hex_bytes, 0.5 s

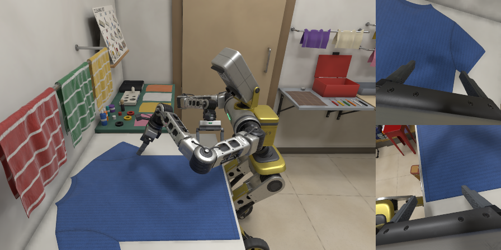R 128 675 1037, 2 79 -62, -100 0 -3, 110. L -204 624 941, -53 85 -2, -3 0 100, 110. Base. Camera 1526, 1 48 88, 100 -2 0

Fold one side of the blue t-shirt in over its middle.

7EC7DA8378008008003ED922A2891A7FD84D7F137D800800800
